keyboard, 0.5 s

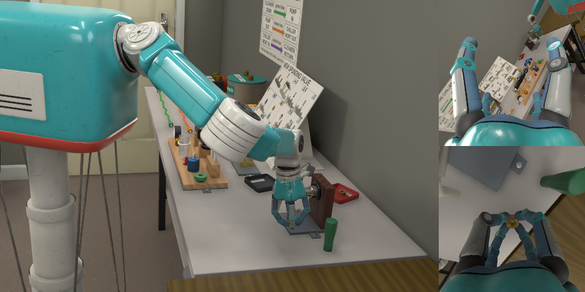R 210 607 1081, 15 99 2, -1 2 -100, 16, tips 0 -14 123, 15 0 123, 0 16 123, -14 0 123. L -472 260 1626, 90 7 -44, -44 4 -90, 126, tips 0 73 123, 73 0 123, 0 -73 123, -73 0 123. Base. Camera 1561, 2 36 93, 100 -5 0

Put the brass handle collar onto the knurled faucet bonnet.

R> d6 r75 w29 k3 q16 l10 x15
